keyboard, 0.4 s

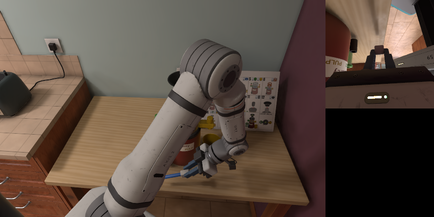R 67 716 476, -67 74 1, -2 0 -100, 21. Base. Camera 816, -2 64 77, 100 4 0

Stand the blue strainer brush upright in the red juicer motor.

> a64 r52 w4 i3 q10 l31 x5
